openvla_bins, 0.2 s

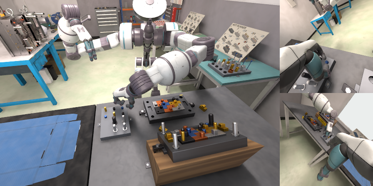R -324 -257 817, 1 77 63, 56 52 -65, 119, tips 21 -14 152, 30 130 154, 6 130 155. L -91 76 722, -1 75 66, 89 30 -33, 10, tips 24 -36 133, 26 -80 135, 9 -54 93. Base. Camera 573, -1 -77 -64

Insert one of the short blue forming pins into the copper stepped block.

128 128 128 128 128 128 255 128 128 128 128 128 128 128 128 128 121 130 130 127 125 125 21 128 128 128 128 128 128 128 128 128 128 128 128
